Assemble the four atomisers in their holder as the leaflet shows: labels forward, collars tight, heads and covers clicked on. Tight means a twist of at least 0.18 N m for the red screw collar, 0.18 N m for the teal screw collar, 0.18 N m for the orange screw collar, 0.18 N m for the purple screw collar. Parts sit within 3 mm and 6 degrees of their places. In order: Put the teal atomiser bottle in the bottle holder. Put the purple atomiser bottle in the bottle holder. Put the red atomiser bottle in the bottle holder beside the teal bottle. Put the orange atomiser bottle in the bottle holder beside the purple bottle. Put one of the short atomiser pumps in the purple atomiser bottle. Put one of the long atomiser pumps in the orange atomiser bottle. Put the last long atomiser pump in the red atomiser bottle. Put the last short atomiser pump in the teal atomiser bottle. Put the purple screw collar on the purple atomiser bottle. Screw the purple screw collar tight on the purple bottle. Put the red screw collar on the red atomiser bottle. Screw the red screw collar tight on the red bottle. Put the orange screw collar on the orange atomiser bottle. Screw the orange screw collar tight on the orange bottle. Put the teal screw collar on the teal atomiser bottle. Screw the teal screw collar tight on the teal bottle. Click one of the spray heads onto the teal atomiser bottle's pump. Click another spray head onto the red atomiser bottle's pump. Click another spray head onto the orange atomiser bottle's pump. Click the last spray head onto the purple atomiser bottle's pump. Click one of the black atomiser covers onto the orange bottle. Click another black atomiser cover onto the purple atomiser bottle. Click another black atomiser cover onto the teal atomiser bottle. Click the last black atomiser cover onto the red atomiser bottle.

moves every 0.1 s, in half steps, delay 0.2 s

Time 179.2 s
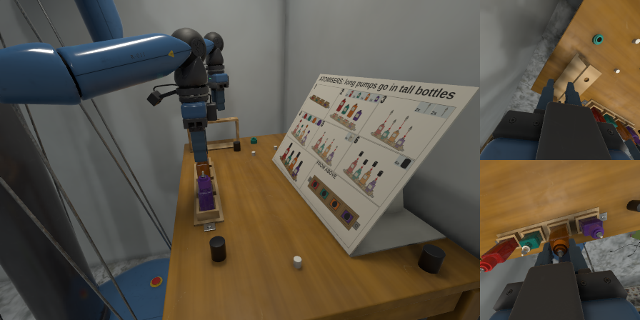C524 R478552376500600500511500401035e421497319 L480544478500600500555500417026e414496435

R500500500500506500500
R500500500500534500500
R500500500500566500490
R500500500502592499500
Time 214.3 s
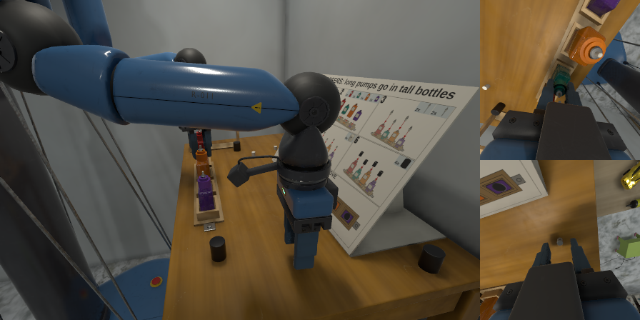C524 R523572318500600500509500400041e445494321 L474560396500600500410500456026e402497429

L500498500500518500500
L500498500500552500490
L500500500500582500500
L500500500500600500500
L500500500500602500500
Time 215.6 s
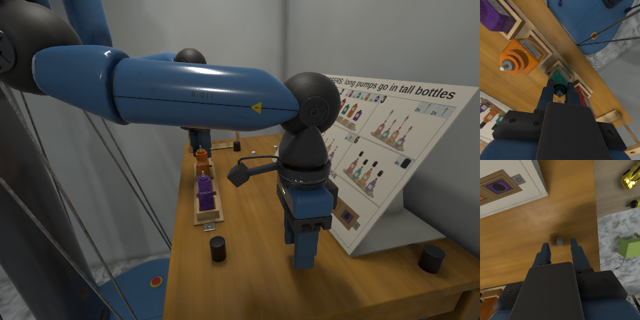C524 R523572318500600500509500400041e445494321 L474560396500600501428499570026e402497429

L500500500500530500500
L500500500500526500500
L500500500500490500500
hold
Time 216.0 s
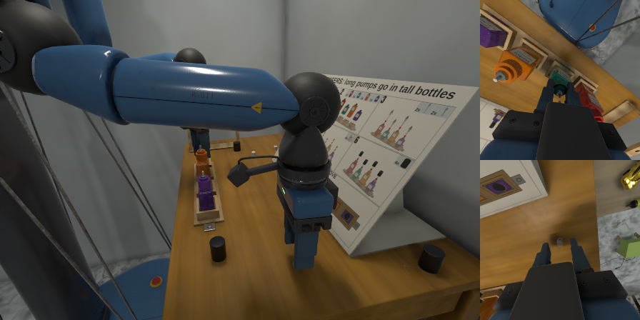C524 R523572318500600500509500400041e445494321 L474560396500600500445500583026e402497429

hold
hold
hold
L500498500500528500500
L500498500500558500500
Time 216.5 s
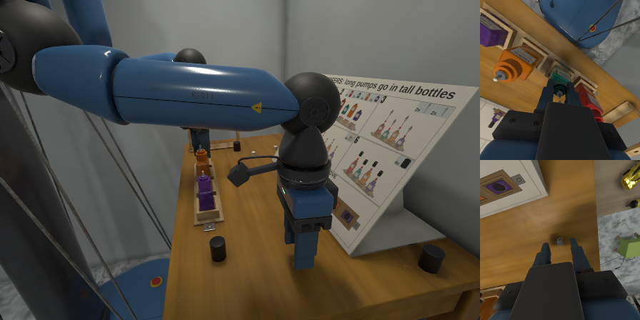C524 R523572318500600500509500400041e445494321 L474560396500600500441500581026e402497429

L500500500500566500500
L500500500500570500500
L498500501500570500500
L498500501500564500500
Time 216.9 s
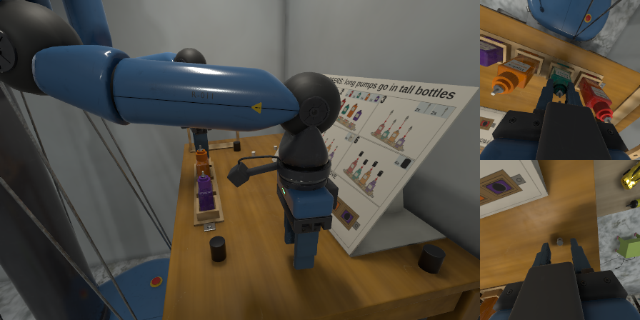C524 R523572318500600500509500400041e445494321 L474560396500600500465500594027e402497429

L500500500500540500500
hold
hold
L500500500500502500515
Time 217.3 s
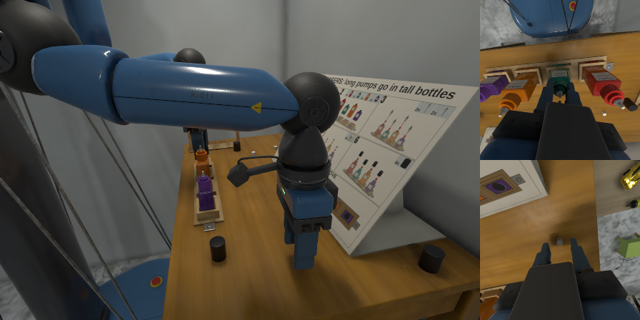C524 R523572318500600500509500400041e445494321 L474560396500600500513500599026e402497429

hold
hold
hold
hold
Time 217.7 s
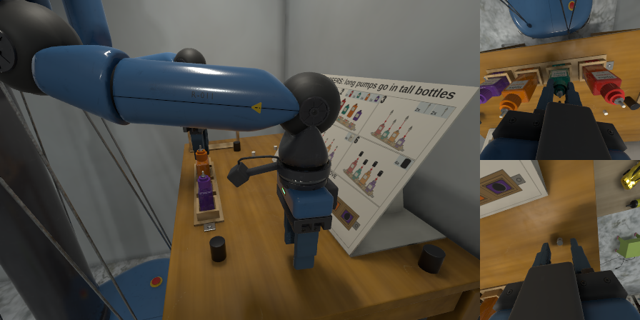C524 R523572318500600500509500400041e445494321 L474560396500600500513500599026e402497429

hold
L500494500
L500476500500498500500
L501458502500492500500
L511454511500474500500
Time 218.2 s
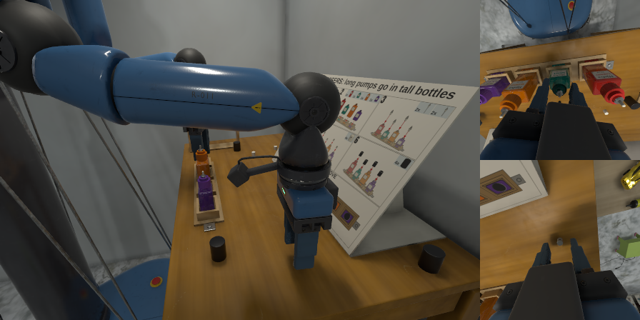C524 R523572318500600500509500400041e445494321 L474559396500600500514500599041e402497429

L523460523500452500500
L536470533500432500500
L543480540500420500500
L544490544501414502500
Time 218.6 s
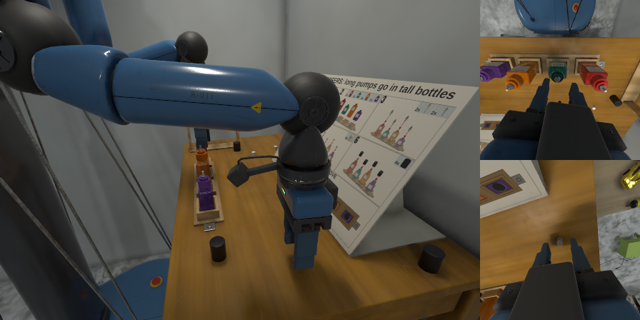C524 R523572318500600500509500400041e445494321 L477550398501600500494500600041e403497429

L543498545501412502500
L540504542500410500500
L537508542502410499500
L535512542502410499500
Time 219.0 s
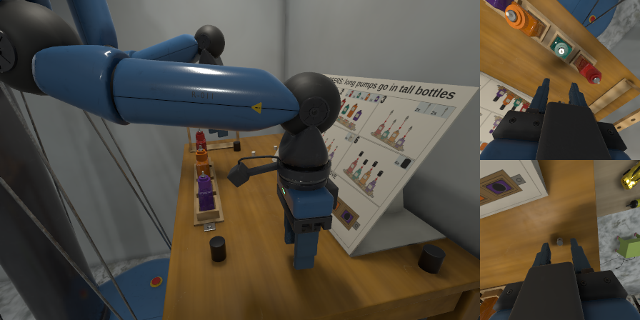C524 R523572318500600500509500400041e445494321 L487548408500600500435500576041e409496427

L533516540500410500500
L532520538500410500500
L532520538502410499500
L530522540502410499500
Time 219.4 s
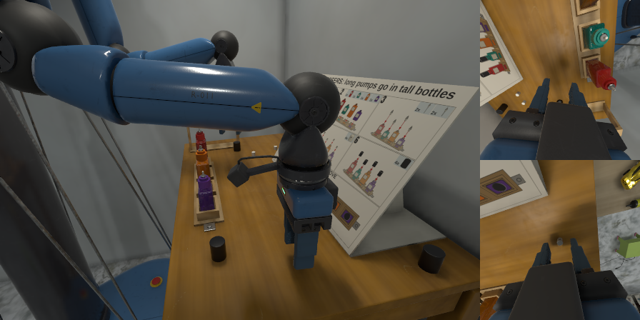C524 R523572318500600500509500400041e445494321 L495550417500600500401500516041e416496427

L530522540500410500500
L529526541500410500500
L529528541500412500500
L530532542500412500500
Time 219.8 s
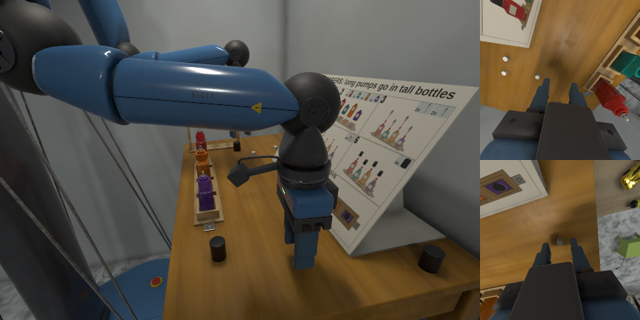C524 R523572318500600500509500400041e445494321 L502556426500600500414500449041e422495428

L530536542502416499500
L527540535502426499500
L520540525500440500500
L509536515500460500500
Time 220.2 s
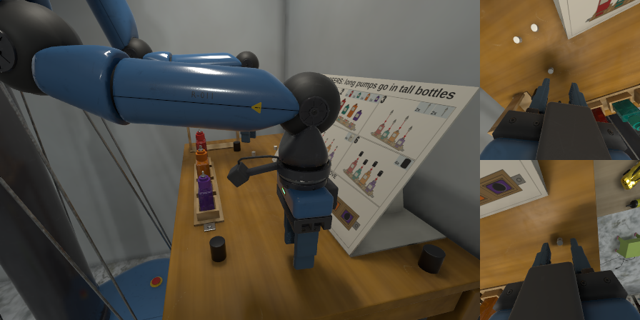C524 R523572318500600500509500400041e445494321 L509563435500600500465500406041e430493430

L502528506502478499500
L500516500502490499500
hold
hold
